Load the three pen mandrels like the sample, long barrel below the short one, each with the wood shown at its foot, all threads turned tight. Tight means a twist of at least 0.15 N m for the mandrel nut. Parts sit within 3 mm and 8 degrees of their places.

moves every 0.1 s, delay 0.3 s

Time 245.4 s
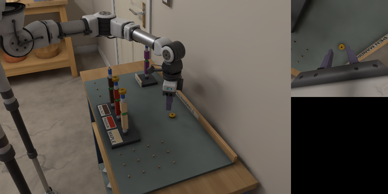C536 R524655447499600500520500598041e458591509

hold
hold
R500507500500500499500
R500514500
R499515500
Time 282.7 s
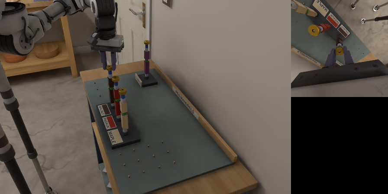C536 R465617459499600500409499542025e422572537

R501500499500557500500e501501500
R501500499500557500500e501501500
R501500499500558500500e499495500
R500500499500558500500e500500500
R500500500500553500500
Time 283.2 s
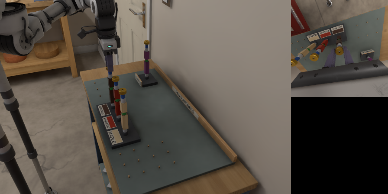C536 R465617459499600500479500598025e422572537

R500500500500534500500
hold
hold
R500501500500501500500
hold
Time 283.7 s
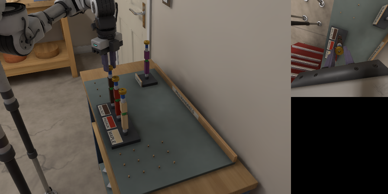C536 R465617459499600500566501575025e423574537

hold
R500501501500500500540
R500501501500500500540
R500501501500500500540
R500501501500500500540
R500501501500500500540
R500500500500500500533
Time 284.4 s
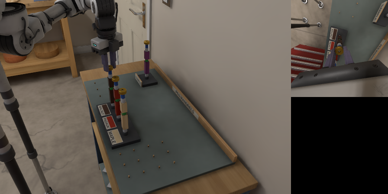C536 R465617459499600500567501575025e423575537

hold
hold
hold
hold
R499498500
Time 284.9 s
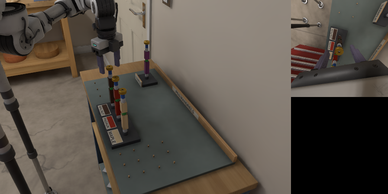C536 R465618459499600500567501575070e423575537

R497490500
R494479499
R488469499
R482463499
R476460499
R471459498e486475500
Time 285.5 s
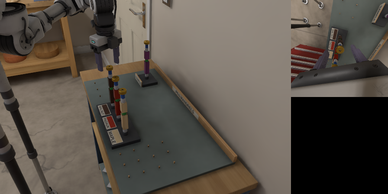C536 R464613459499600500567500575070e423572537

R468463498
R467470498
R470483499
R475493499
R485498500
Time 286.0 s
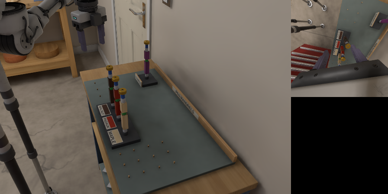C536 R449591458500600500567500575070e415560537

hold
hold
hold
hold
hold
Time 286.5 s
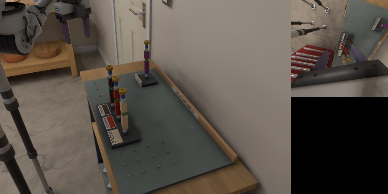C536 R440587458500600500567500575070e412559538

hold
hold
hold
hold
hold
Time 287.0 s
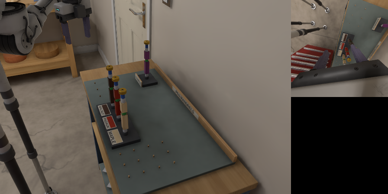C536 R440587458499600500567500575070e412559538

hold
hold
hold
hold
hold
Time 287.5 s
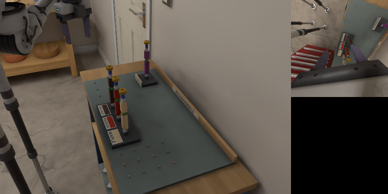C536 R440587458499600500567500575070e412559538

done
